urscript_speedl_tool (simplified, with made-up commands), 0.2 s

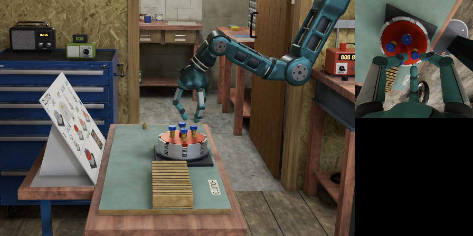R 57 443 1581, 0 100 0, 100 0 -9, 30, tips 0 -24 152, 20 12 152, -20 12 152. Base. Camera 597, 0 27 96, 100 -2 0

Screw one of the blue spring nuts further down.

speedl(in_tool([0.001, 0.009, 0.026, -0.02, 0.02, -0.28]), a=5)
rq_move(202)
set_thumb([0.000, 0.000, 0.000])
set_index([0.000, 0.000, 0.000])
set_middle([0.000, 0.000, 0.000])
set_base([0.000, 0.000, 0.00])
